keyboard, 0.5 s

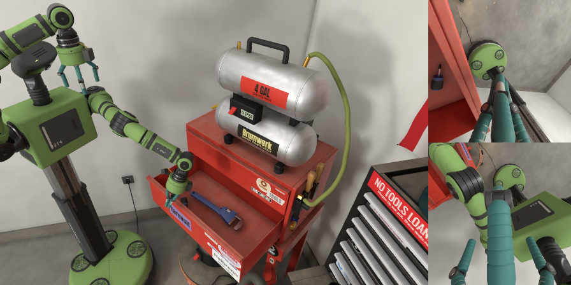R -454 409 856, 0 100 0, -55 0 -84, 102. L -198 909 755, -37 91 -20, -31 -32 -89, 2. Camera 1113, 0 60 80, 100 0 0

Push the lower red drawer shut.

L> d2 f19 w2 x2
